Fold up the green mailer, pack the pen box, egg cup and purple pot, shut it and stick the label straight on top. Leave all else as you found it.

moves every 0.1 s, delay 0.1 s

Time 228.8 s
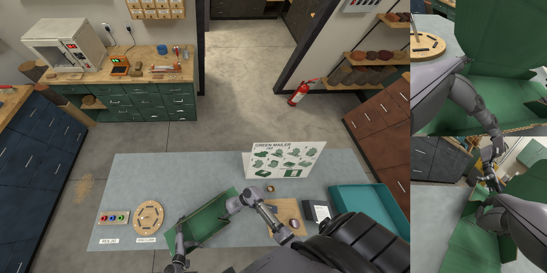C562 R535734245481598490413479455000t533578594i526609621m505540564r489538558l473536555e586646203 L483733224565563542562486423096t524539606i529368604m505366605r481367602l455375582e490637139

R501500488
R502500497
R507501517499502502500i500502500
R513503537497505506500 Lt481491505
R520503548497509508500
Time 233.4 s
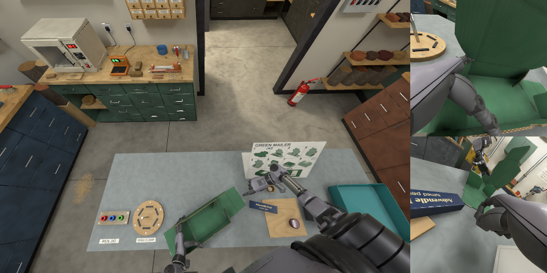C562 R575739277478597492408477469000t533578594i526610622m505540564r489538558l473536555e612639237 L483733224565563542562486423096t524539606i529368604m505366605r481367602l455375582e490637139

R502507497501501500500 L499504508
R501510498 L494504505
R499510499 L489504500
R496509499 L490504499i500501500
R495509497499500501500 L493504500i500500501
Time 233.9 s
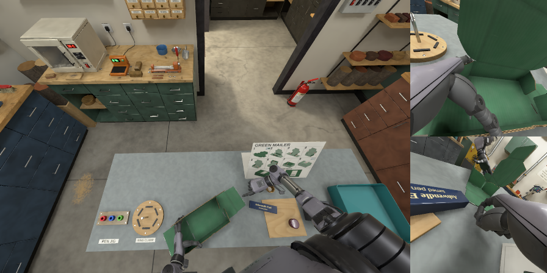C562 R575743276478597493408477469000t533578594i526610622m505540564r489538558l473536555e608642238 L480733224565563543563486424096t526539606i529370606m505366605r481367602l455375582e488638139

R495507497498500503500 Li500499500
R493504498499500504500
R493501497499500505500
R495498497498500506500 L498503502
R495495497497500506500i500502499 L500503503t479488508i500501500
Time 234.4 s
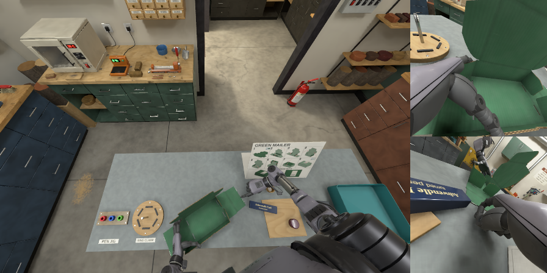C562 R572745274471595491409470470000t533578594i526607623m505540564r489538558l473536555e605643241 L480733223565563543564486424096t526539606i529368605m505366605r481367602l455375582e488638138

R494492497498500506500i500503499 L502503504
R491488496499500505500 L504503506
R489485494499500502500i501508497 L506503507
R487481493500499499500i501512495 L507504508t480487508
R487477493501498497500 L508504509
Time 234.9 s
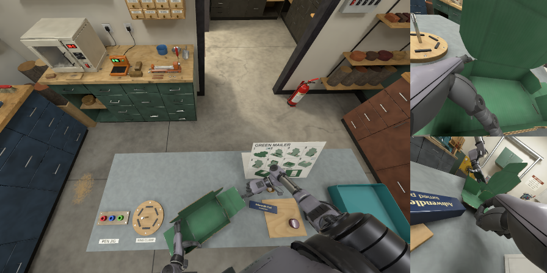C562 R569739273465593488412463470000t533578594i525598625m505540564r489538558l473536555e610641237 L481733224565563542562486423096t525539606i529366603m505366605r481367602l455375582e489638139

R484475492501497498500 L507504509i500503503
R483477492500496499500
R483478494500496499500
R482478494500495500500i500499501 L504504507i500504503
R479480492500494500500i500498502
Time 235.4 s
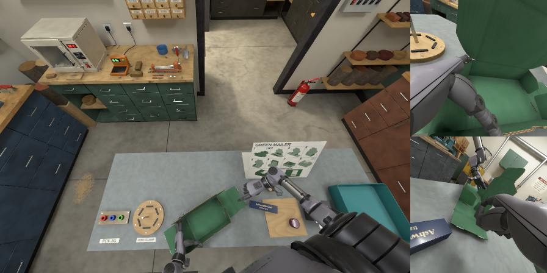C562 R560726268469594486413466464000t533578594i527613620m505540564r489538558l473536555e615637229 L482733225566563541562486422096t524539606i529366603m505366605r481367602l455375582e490638140

R478483492500494500500 Li499504504
R476485490501495499500
R477487490502496498500i500499500
R484491494501497498500 Li499505503
R495496499
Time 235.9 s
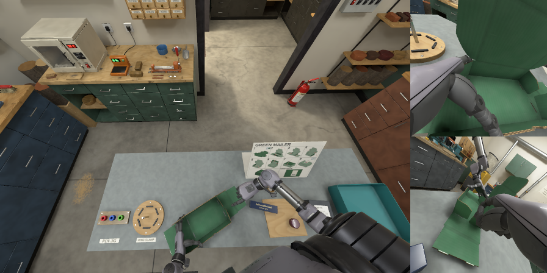C562 R548718263472595485416468456000t533578594i526610621m505540564r489538558l473536555e610639222 L482733224566563541562486423096t524539606i529367604m505366605r481367602l455375582e491638140

Lt482486508
hold
hold
Lt482486509i500502502
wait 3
R517506509501504497500 L503504509
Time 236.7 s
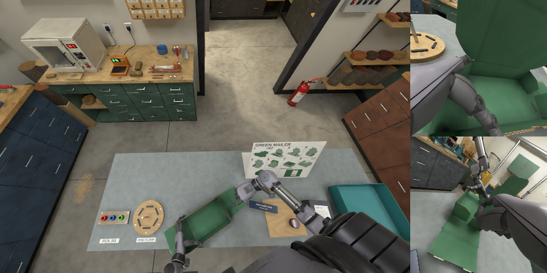C562 R547717263472595485416468455000t533578594i526610621m505540564r489538558l473536555e610639222 L482733224566563541562486422096t524539606i529368605m505366605r481367602l455375582e491638140

R533513515502508495500 L502504510
R540516518503510494500 L502504511
R538517518503510494500 L501504511i500501501
R535521518503507495500 Li500501501r500500499
R531525516503504495500 Lt482485509
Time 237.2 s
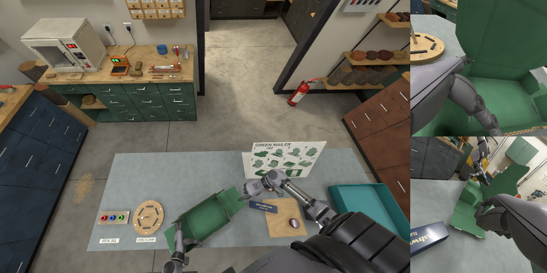C562 R566727271480598492408479468000t533578594i526610621m505540564r489538558l473536555e619634228 L482732226566563541561486422096t524539606i529369605m505366605r481367602l455375582e490638141

R528528516503502495500
R525528516502500495500
R515517510501500496500 Li500501500
Li500501500r500500501
Li500499500
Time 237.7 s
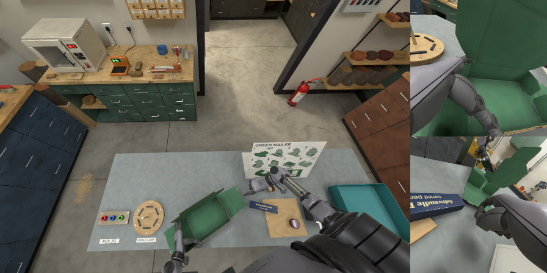C562 R576738277486599495406486469000t533578594i526610621m505540564r489538558l473536555e615637233 L482732226566563541561486422096t524539606i529369605m505366605r481367601l455375582e490638141

Li500499500r500501501
R501500502
R500503502502500496500
R498507501503500493500
R496508498503500491500 Lt482485510
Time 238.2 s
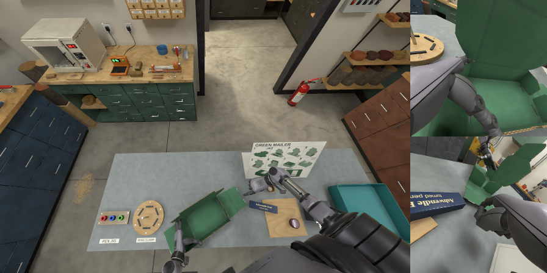C562 R576740276492600497405491469000t533578594i526610621m505540564r489538558l473536555e613638231 L482732226566563541561486422096t524539606i529368605m505366605r481367602l455375582e490638141

R496506499503500492500
R495504498 Lt482484510
R494502497500500500500
R495501497498500507500 Li500501500
R497501498496500513500
